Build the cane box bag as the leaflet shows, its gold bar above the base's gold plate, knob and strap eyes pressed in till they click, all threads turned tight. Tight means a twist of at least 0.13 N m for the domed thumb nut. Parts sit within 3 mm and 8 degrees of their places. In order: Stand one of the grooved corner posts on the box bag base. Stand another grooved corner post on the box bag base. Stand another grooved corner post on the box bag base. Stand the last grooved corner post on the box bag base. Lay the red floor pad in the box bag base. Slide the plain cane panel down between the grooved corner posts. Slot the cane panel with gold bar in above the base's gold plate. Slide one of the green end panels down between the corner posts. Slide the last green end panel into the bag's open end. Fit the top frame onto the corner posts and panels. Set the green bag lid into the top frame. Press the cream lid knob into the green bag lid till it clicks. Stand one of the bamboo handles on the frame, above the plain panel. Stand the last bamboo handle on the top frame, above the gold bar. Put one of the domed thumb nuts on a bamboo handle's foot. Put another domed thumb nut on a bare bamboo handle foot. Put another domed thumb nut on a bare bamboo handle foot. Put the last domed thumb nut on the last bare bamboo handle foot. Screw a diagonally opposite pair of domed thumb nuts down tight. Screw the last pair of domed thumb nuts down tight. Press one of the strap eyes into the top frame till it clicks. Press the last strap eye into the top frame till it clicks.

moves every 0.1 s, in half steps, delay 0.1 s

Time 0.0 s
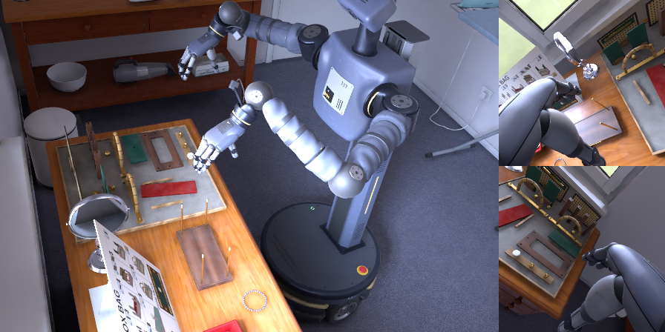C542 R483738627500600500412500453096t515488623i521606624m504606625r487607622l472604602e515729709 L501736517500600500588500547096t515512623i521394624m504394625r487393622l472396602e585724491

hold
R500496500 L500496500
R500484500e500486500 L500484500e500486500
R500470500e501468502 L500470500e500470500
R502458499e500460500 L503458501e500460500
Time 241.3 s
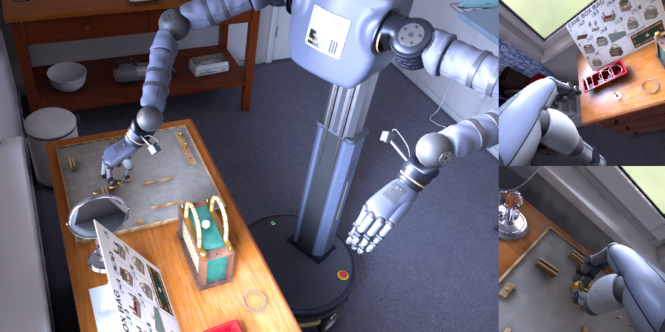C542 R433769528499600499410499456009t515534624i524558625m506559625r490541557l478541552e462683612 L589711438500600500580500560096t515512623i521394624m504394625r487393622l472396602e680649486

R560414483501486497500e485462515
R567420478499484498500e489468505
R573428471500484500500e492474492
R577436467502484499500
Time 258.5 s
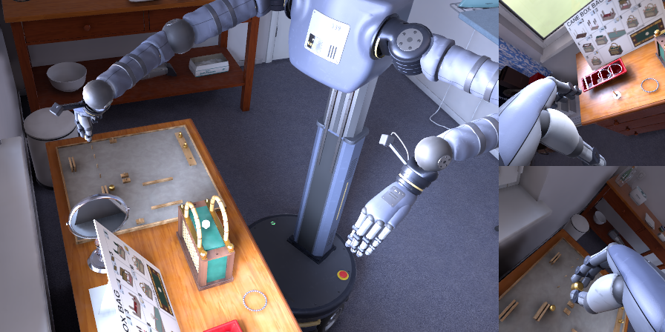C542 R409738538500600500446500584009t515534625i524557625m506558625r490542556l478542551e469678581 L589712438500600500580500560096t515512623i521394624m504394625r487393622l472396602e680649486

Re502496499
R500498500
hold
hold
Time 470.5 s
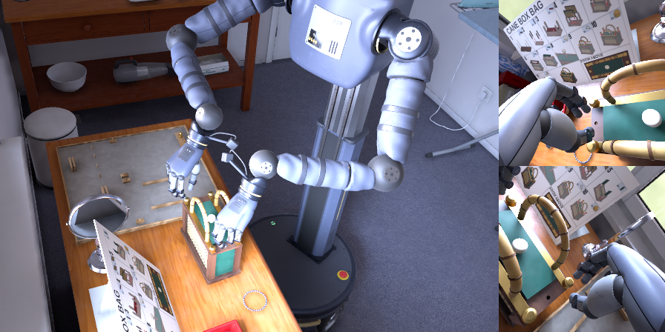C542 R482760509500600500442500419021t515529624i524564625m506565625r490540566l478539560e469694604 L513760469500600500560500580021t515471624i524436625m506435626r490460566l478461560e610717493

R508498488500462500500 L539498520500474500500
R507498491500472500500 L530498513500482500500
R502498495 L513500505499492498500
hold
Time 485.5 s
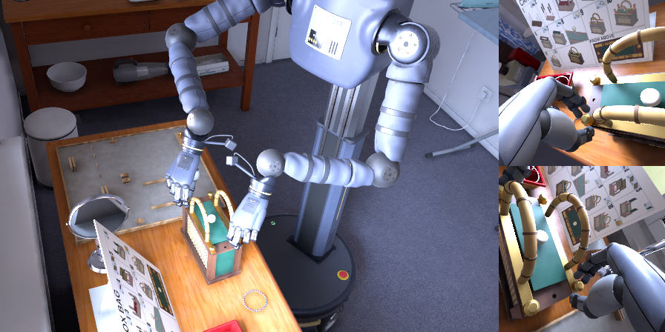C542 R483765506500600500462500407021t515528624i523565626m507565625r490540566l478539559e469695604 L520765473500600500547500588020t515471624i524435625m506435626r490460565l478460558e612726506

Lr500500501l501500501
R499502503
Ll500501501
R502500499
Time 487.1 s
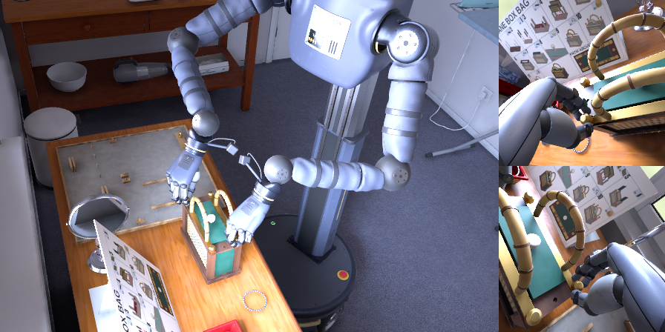C542 R483765506500600500437500423010t514534624i525559626m506558625r490540563l479539557e473700601 L520765473501600500583500556010t516465624i524439625m506441625r490460563l479460557e620721496

R502500499500596500500t502510497r500500497l500500498e553540440 L502500499500590500500l500500498
R502500499501602502500t503512497m500496499r500500497l500500498 L501500502502592499500r500500497l500500498
R501500497501604502500i498493498r500500497l500501498 L502500499503590501500t499491497l500500498
R501500497501600502500t503511496r500501497l500501498e567516423 L502498499503584501500r500499497l500499498
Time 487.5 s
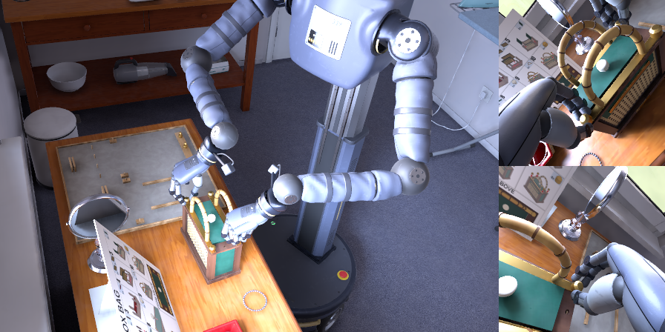C542 R483765506500600500401500487009t514534624i525558626m506558625r490540560l479540554e486708588 L520765473501600500600499492010t516465624i524439625m506440625r490460560l479460554e621709483

R502500499501564502500 L500498500501556502500
R500500500503524501500m500496498r500501498l500501498 L500498500501522502500r500499498l500499498
Lt500493498m500504499
R500498500500500500500 Lt499495499i499504499m500503499r499499499
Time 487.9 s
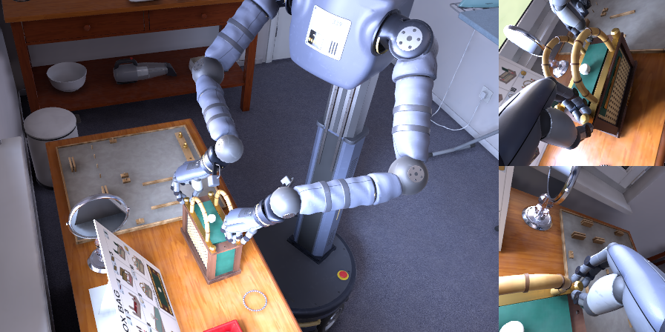C542 R483765506500600500401500516009t514534624i524558626m506558625r490541557l478541552e491708581 L520765473500600500595500468010t516465624i524439625m506440625r490459557l478458552e618707481

R500500500r499501499
Rt502506499i499496499m500498500r500501500 Lt500497499i500502499m500502499
Rt500501500i500501500m500500501r500500501 Lt500499500i501500500m500500499r501501500
R500500500500476500500t500499500i500502500m500501500r500499500 L501500502500480500500t500501500i500499500m500499500
R500500500500434500500t500498500i500503500m500503500 L499500503500442500500t500502500i500497500m500497500e525530528
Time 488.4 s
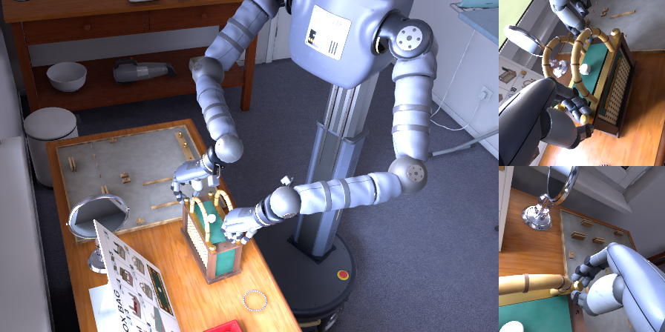C542 R483765506500600500400500509012t514533624i524560626m506559626r490542557l478541551e490708582 L520765473500600500596500474013t516467624i524438625m506439625r490459557l478458552e619707481

R498500501500404500500t500496500i500504500m500504499 L501500502500418500500t500503499m500497500
R499498503499394498500t500496500m500504500 L500498504500410500500e515550555
R500500504499396498500m500503500 L499498503500408500500t500502500m500498500r500500502l500501501
R501500502499402498500t501500500i500503500r500500503l500499501e442456557 L498500501500408500500
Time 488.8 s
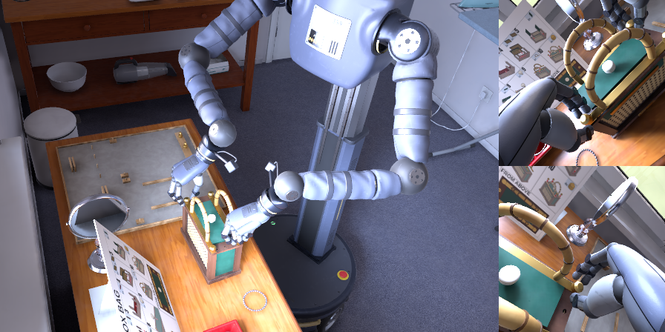C542 R483765506499600500421500438020t514528624i524564626m506564625r490541557l478541551e477703597 L520765473500600501593500537018t515469624i524436625m506436625r491459557l478459552e622717492

R500500500499416498500i499502499r500499504l500498505 L499500498497406499500r500501504l500501501
R499498498499434498500 L499502498497402499500t500501500r500502503l501501505
R500498500499456498500r500500505 L500500500497422499500r499500506
Rm500501500r500500504l501500502 L501500502499460498500r499499504
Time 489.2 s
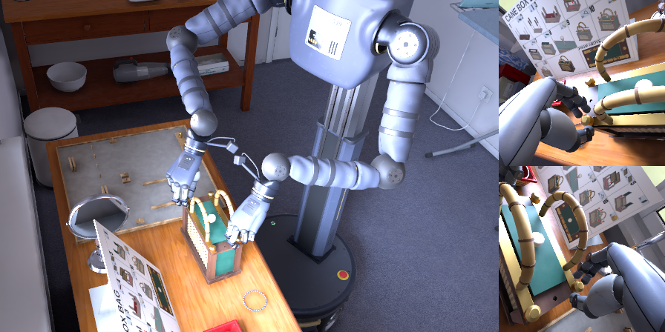C542 R483765506500600500461500408021t515529624i524565625m506564625r490540562l478539556e469695604 L520765473499600500551500586020t515470624i524435625m506435625r491461562l479460556e613726507

R498500501500496500500i500499500r500500504 Lr500499503l500500502
Rl501500502 Lr500500502l500500502
R501500497l500500502 L500500500
Rt500505500i500495500m500495500r500500501l500500502 Lt500496500i500505500m500504500l500501501
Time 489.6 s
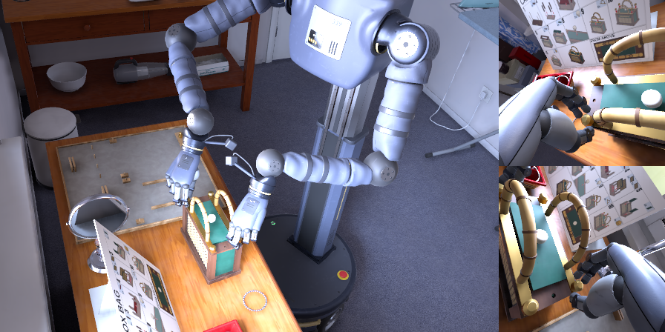C542 R483765506500600500463500407021t515529624i523565625m506565625r490540566l479539558e469695604 L520765473500600500546500589020t515471624i524435625m506435625r490460566l479460559e611727508

R500500500499498498500
Ri500495500m500495500 Li500505500m500505500
Rt500499500i500495500m500495500 Lt500497500m500505500
Ri500499500m500495500 Lt500502500i499500500m500505500
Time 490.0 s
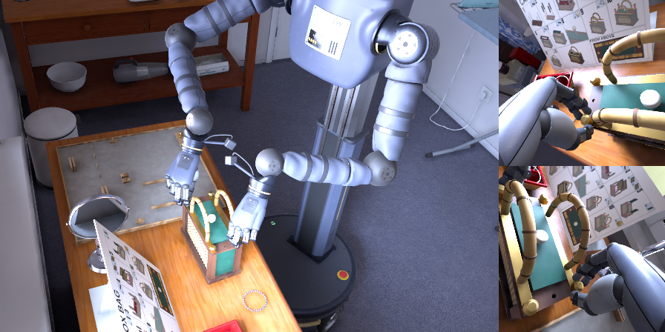C542 R483765506500600500464500407013t515532625i524560626m506560626r490540566l479539560e469695604 L520765473500600500547500589012t515468624i524440626m506441625r490460566l478461559e611727508

Rt501505499i500498499m500499499 Lt500501500i499502500m500501500
R501500502500512500500t501511497i499497498m500498498r500500498l500500498 L500500500500524500500t500495499i499504499m500501499r500500499
R501500502500534500500r500500497l501500497 L500500500500564500500t501491498i499506498m500503498r500500497l501499498
R502500499501556502500i499496499r500500497e525528478 L502500499500590500500t500493498i499504498m500502498e557462430
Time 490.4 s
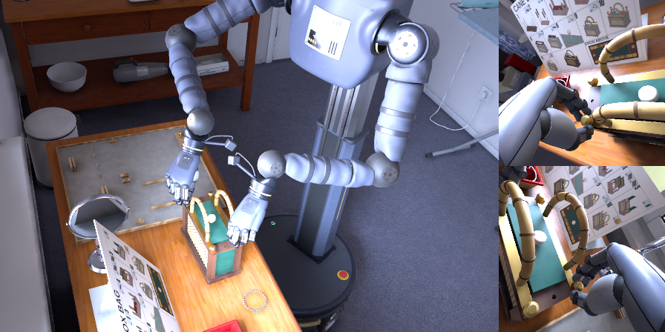C542 R483765507501600500453500412011t515534624i524560625m506559625r490540564l479539558e470697603 L520765473501600500565499576010t515467624i524441626m506442625r490460565l479461559e615725503

R501500497501576502500t501507498m500497499r500500497l501501497 L502498499501592502500t500494498i499504498m500503498r500500497l501500497
R501500497500592500500t502507498r500500497 L501498497501590502500t500493498i499505499r500500497l500500498
R499498498500602500500t502509498i499496499m500496498r500500497l500500498e559538435 L502498499501592502500t499492498i499506498m500504499r500500497l500500498
R500498500501604502500t503510497i499495498m500496498r500500497l500500498 L502498499501592502500t499491498i499507498r500500497l500499498
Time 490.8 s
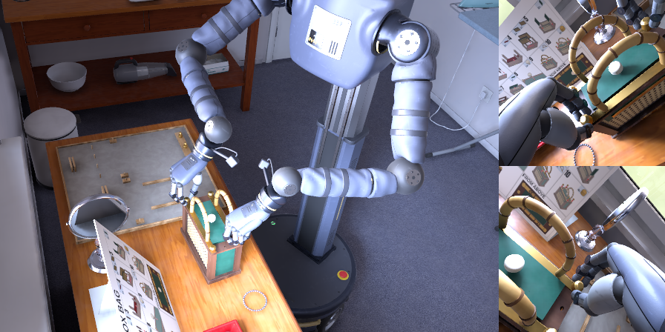C542 R483765506501600500409501459010t514534624i524558625m506559625r490540561l479540555e480705594 L520765473501600500599499517009t516466624i524441626m506442625r490460561l479461556e622714488

R501500497501604502500t503511497m500495498l500500498 L501498497503590501500r500500497l501499498
R502500499501584502500r500501497l500501498e557512434 L500498496501572502500l500499498
R503498501501542502500l500501498 L499498498501538502500t499492497m500505498r500499498l500499498
hold
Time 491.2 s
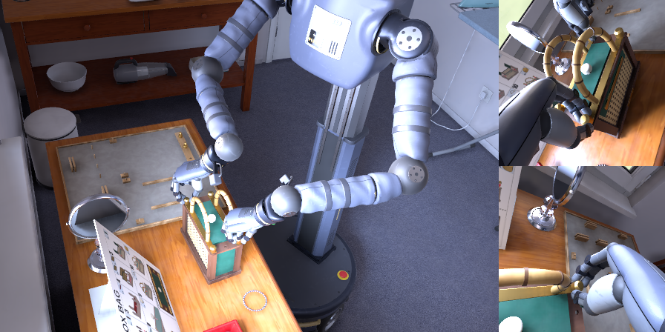C542 R483765506500600500401500515009t514534624i524559625m506559625r490541557l479541552e491709581 L520765473500600500595500468009t516465624i524441626m506442625r490460558l479459553e618707481

Rr499501499l500501499
Lr500499499l500499499
Rt501506498i499497499m500498499r500501500 Lt499495499i499503499m500502499l500500499
Rt500501500i500499500m500499500r501499500l500499500 Lt500499500i500501500m500501500r500501500l500501500
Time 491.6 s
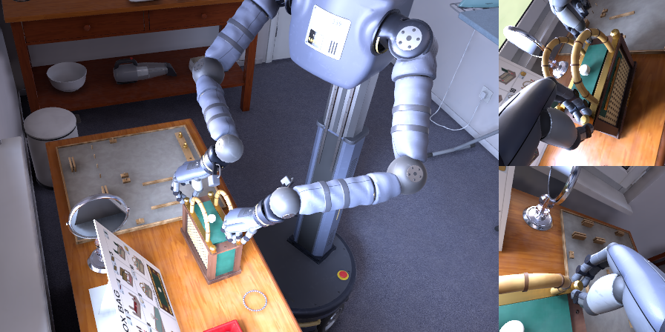C542 R483765506500600500401500515010t515534624i524559625m506559625r490542557l478542551e491709581 L520765473500600500595500467009t516466624i524441625m507443625r490458557l478458552e618707481

R498498501500482500500t500499500i500501500m500501500 L502498499500482500500t500501500i500498500m500498500r500501501l500501501
R498500501500442500500t500497500i500503500m500503500 L502498499499448498500t500502500i500497500m500497500l500500501
R500500500500410500500t500497500i500504500m500504500e439482565 L501500502499422498500t500504500i500496500m500496500
R501500502500398500500m500503500 L500500504500412500500t500503500e520544546
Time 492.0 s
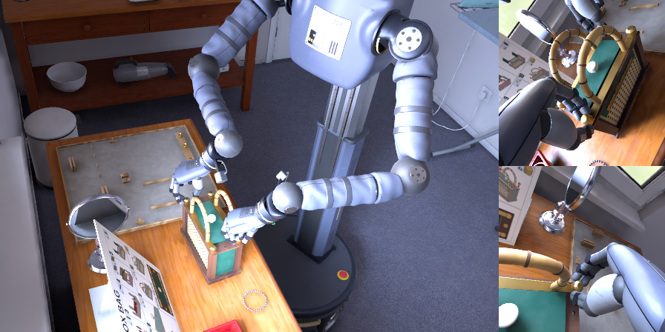C542 R483765506499600500403500477016t514531624i524562625m506562625r491540557l478541551e484707589 L520765473501600500600499501016t516469624i524437626m507439625r491459558l478459552e622710484

R499500503499396498500i500502500m500503500r500500502l501500501 L499500503498408501500t500501500
R499500503499400498500t500499500r500499503l501498503 L498500501498408501500
R500498500499410498500i500501500r499501505l501499505e452456546 L498500501500408500500i500499500m500498500r500500503l501501502
R500500500499428498500r499500505 L498502501499404498500t499501500r500500504l501502503
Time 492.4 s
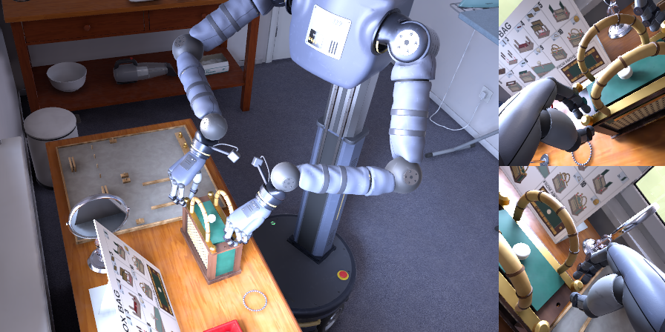C542 R483765506499600500443500418020t514530624i524564625m506564625r491540560l479539554e472699602 L520765473500600501577500564018t516470624i524436626m507437625r491460559l478459553e619721497

R500498500499452498500l500500502 L500502500499416498500r500501504l500501502
R500500500499476498500t501499500r500499503l500500502 L501500502499454498500r500501503l500500502
R500500500r500500502 L501500502499486498500l500500502
Rr500500502l500500502 Lr500500502
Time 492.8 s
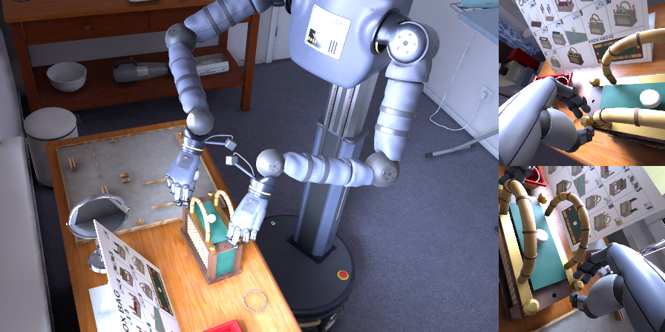C542 R482765507500600500463500407021t515529624i524564625m507565625r490540564l479539557e469695604 L520765473500600500547500588020t515471624i524435626m507436625r491461563l478460556e612726506

Rl500500502 Ll500500502
Lr500500502
Ll500500502
Lr499499501
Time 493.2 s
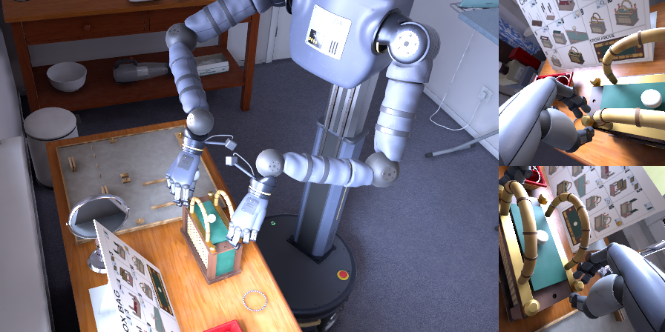C542 R483765506500600500463500407021t515529624i524564625m507565625r490540566l479539559e469695604 L520765473500600500547500588020t515471624i524435626m507436625r491461565l478461558e612726506

L498502501
hold
hold
R500500500500498500500t500502500i500498500m500497500 L502498499500498500500t500498500i500504500m500503500
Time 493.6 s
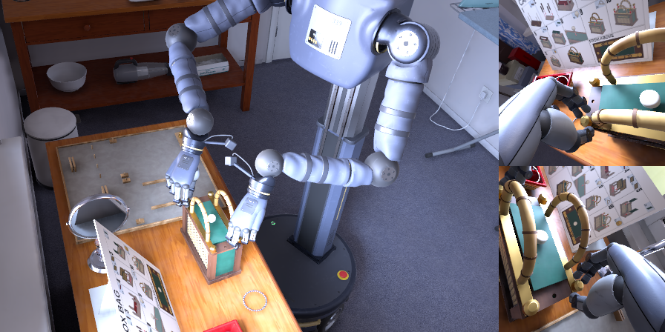C542 R483765506500600500463500407021t515529624i524564625m507565625r490540566l479539559e469695604 L520765473500600500547500588020t515471624i524435626m507436625r490460566l478461559e611726506

Rt500505500i500495500m500495500 L501498502500496500500t500496500i500506500m500505500
R500500500500498500500m500495500 L501500502t500496500i500507500m500505500
Rt500504500i500495500m500495500 Lt500496500i499507499m500505500
Rt500504500i499500500m500499500 Lt500501500i499507499m500501499
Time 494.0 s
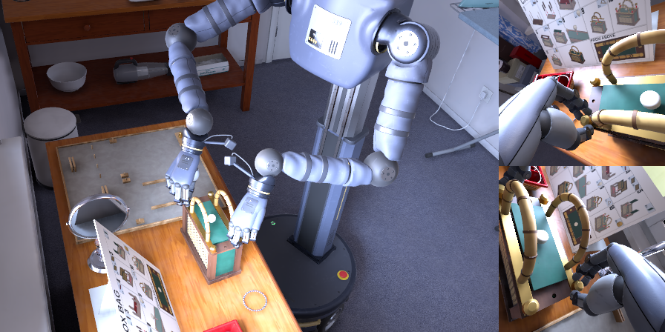C542 R483765506500600500464500407012t515533624i524560626m507560626r490540566l479539559e469695604 L520765473500600500545500589012t515468624i524442626m507441626r490460566l478461559e611726506

R501500502500504500500t500502499i499498499m500499499 L500500500500508500500t500497499i499503499m500502499
R501500502500524500500t500506498i499496499m500497498r500501499l500500499 L500500500500544500500t501492498i499503499m499503499r500500499l501500499
R500500500500544500500t501509497i499493498m499494497r500500497l501500497 L503500501500582500500t501491498m499503499r500500497l501500497e556470437
R502500499501566502500t501510497e529532472 L502500499500594500500i499504498
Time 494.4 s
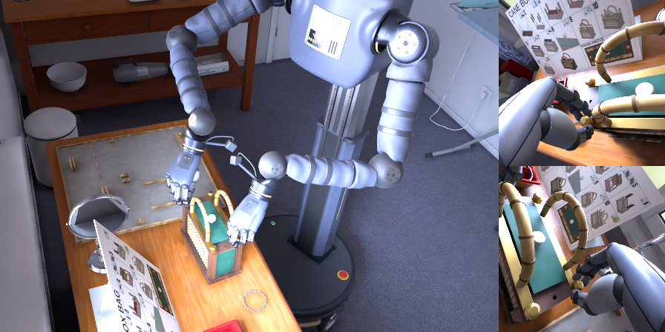C542 R483765506501600500449500414010t515534624i524560626m506559625r490540564l479539558e471698603 L520765473501600500571499570010t516467624i524442626m506441625r490460564l479460558e617723500

R502500499501586502500r500500497l501501497 L502500499501592502500t500491497i499505498m500504498r500500497l501500497
R500500500500598500500r500500497 L502500499501590502500t499490497i499507498r500500497
R500498500500604500500r500500497l500500498e562536430 L502500499501592502500l500500498
R500498500501604502500r500500497l500500498 L501500497503592501500m500505498r500499497l500500498
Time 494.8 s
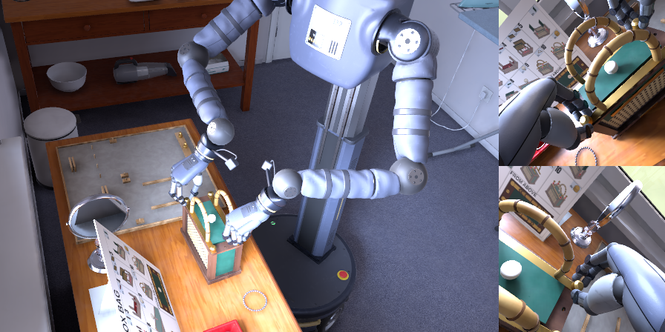C542 R483765506501600499405501468010t515534624i524560626m506558625r490540561l479540555e482706592 L520765473501600499600499509009t515466624i524443626m506441625r490460561l479460555e622711485

R500500500501598502500 L501500497503584501500l500499498
R500500500503562501500m500496499r500501498l500501498 L501498497501554502500r500499497l500499498
R501498502503522501500 L499498498500522500500
L500498500
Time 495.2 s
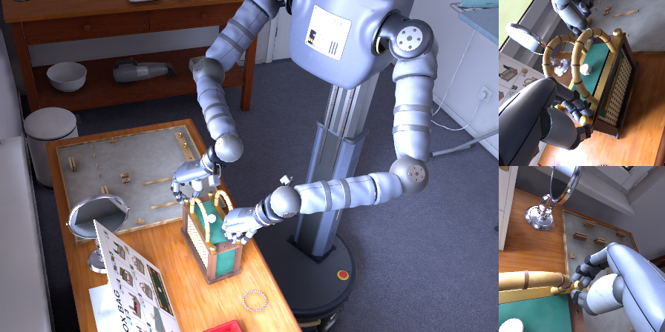C542 R483765506500600500401500515009t515534624i524559625m506558625r490541558l479541552e492709581 L520765473500600500595500469009t515466624i524442626m506442625r490459558l478459552e618706480

R499500503500500500500r500501498l500501498 Li498507497m500504498r500499499l500499499
hold
hold
Rt500506498i499497499m500498499 Lt500495499i499504499m500503499
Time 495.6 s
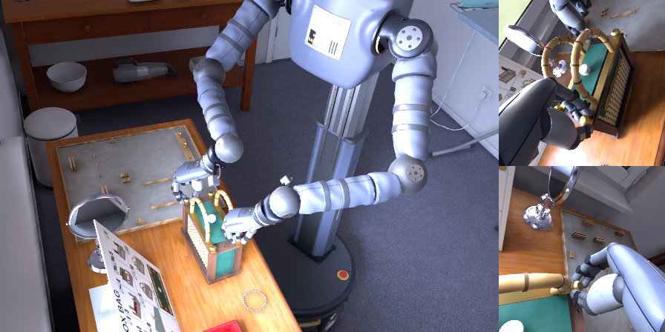C542 R483765506500600500401500515009t515534624i524559625m506558625r490541556l478542551e492709581 L520765473501600500595500468009t515466624i524442626m506441625r490458557l478458551e618706480

R498498501500492500500t500501500i500499500m500499500r500500501l500500501 L500498500500494500500t500499500i500501500m500501500
R498498501500456500500t500499500i500501500m500501500e464490533 L501498502500462500500t500501500i500499500m500499500e520524522
R500500500500416500500t500498500i500503500m500503500 L501500502500428500500t500503500i500498500m500497500e531544541
R499500503500396500500t500497500i500505500m500505500 L502500504500410500500t500504500i500497500m500496500
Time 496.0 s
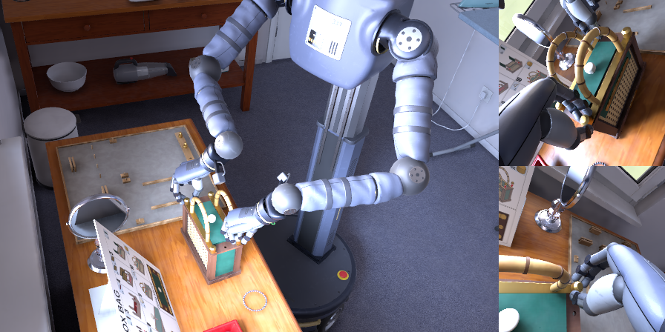C542 R483765506500600501401500483013t515531624i524560625m506559625r491541557l478542552e485707588 L520765473501600501600499496013t515468624i525440626m506439625r490458557l478458551e621711484

R499498503499394498500e432466575 L499500503498408501500i500496500m500497500
R501500502499398498500t500498500 L498500501498408501500t500501500m500498500
R502500499499406498500t500499500i500501500m500502500r500500503l501498502e448456552 L497500499500410500500
R502500499499422498500r500499504l500499503 L499502498499406498500i499497500r500501502l500501501
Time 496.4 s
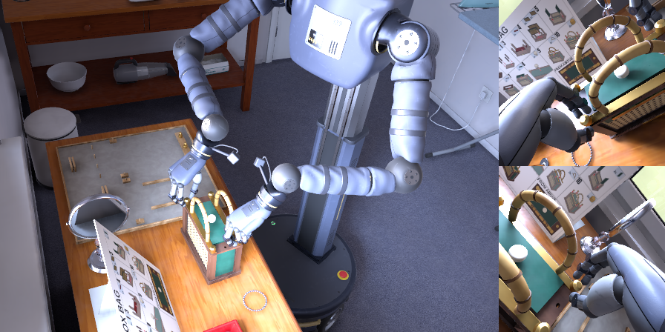C542 R483765506499600501440500420020t515529624i524564626m506563625r491541558l478541552e473699601 L520765473499600501580500560019t515470624i525437626m506436626r490458557l478458551e620721497

R500498500497442499500l500498505 L498502501499408498500r500501506l501503503
R500498500497468499500r500498503l500499503 L500500504499440498500t500501500m500499500l500501503
Rr500498503l500500503 Ll501501505
Rr500500502l500500502 L500502500499496498500i500501499r500500502
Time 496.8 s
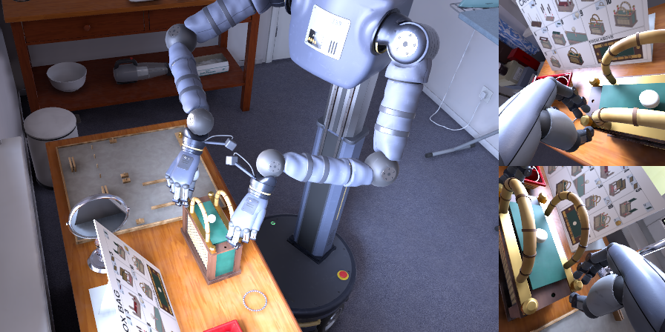C542 R482765507500600500463500407021t515529624i524565626m506564625r491539563l478540557e469695604 L520765473500600500546500589021t515471624i524434626m506435626r490459562l478460555e611726507

Rr500500502 L502502499r500500502l501501504
Rm501501500r499501503l501499502 Lr500500502l500500502
Rt500504500i500495500m501496500 L499500503t500496500i500503500m500505500r500500502l500500502
Rt500505500i500494500 Li500504500l500500501
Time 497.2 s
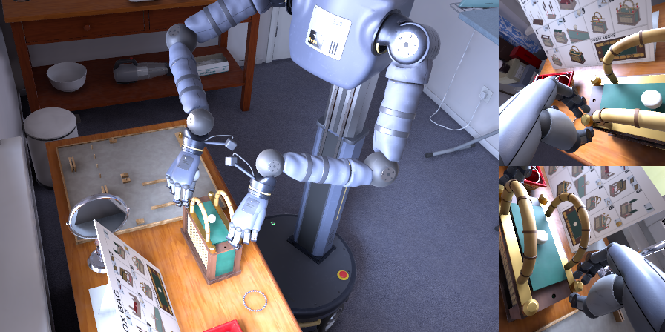C542 R483765506500600500463500407019t515530624i524564626m507564625r490540566l479539559e469695604 L520765473500600500546500589019t515470624i524436625m506436626r490459565l479461559e611726507

R501500502500498500500t500505500i500494500m500495500 Lt500496500m500506499
R502500499t500505500i499499500m500495500 Lt500496500i500504500
Rt500501500i499497499m499500500 Lt500498500i500504500m500500499
R503500501502502499500t500505498i499495498m499499499r500500499l500500499 L500500500500502500500t500499500i500500501m500501500
